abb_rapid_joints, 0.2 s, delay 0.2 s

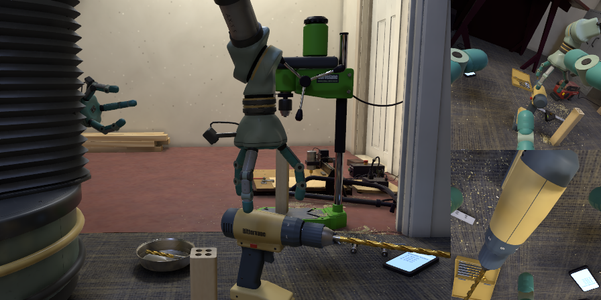R joints 52 56 -100 67 94 -52 13, 416 -490 255, 1 -4 -100, 95 32 0, 119, tips 0 -68 147, 58 34 147, -58 34 147. L joints 48 25 -125 78 -87 -73 -29, 415 -24 405, 44 -89 14, -53 -13 84, 76, tips 0 46 146, 40 -23 146, -40 -23 146. Torso joints 14. Camera -153 -961 458, 70 70 -16, 70 -71 -1
T_ROB_R: MoveAbsJ [52.4,55.8,-99.8,67.0,93.9,-51.5,13.3], vmax, fine, tool0;
T_ROB_R: g_MoveTo 119.0;
T_ROB_R: Set_thumb [0.0,-67.5,146.6];
T_ROB_R: Set_index [58.4,33.7,146.6];
T_ROB_R: Set_middle [-58.5,33.7,147.0];
T_ROB_L: MoveAbsJ [48.5,24.9,-124.9,78.2,-87.2,-73.2,-29.4], vmax, fine, tool0;
T_ROB_L: g_MoveTo 76.4;
T_ROB_L: Set_thumb [0.0,45.9,146.3];
T_ROB_L: Set_index [40.0,-23.0,146.3];
T_ROB_L: Set_middle [-40.3,-23.5,146.3];
Set_torso [13.6];

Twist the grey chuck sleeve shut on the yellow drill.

T_ROB_R: MoveAbsJ [61.8,64.4,-102.3,82.0,94.3,-60.2,21.4], vmax, fine, tool0;
T_ROB_R: g_MoveTo 118.8;
T_ROB_R: Set_thumb [0.0,-67.6,146.6];
T_ROB_R: Set_index [57.8,34.1,146.7];
T_ROB_R: Set_middle [-58.5,33.5,147.0];
T_ROB_L: Set_thumb [0.0,45.5,146.3];
T_ROB_L: Set_index [39.7,-23.3,145.8];
T_ROB_L: Set_middle [-40.3,-23.7,147.0];
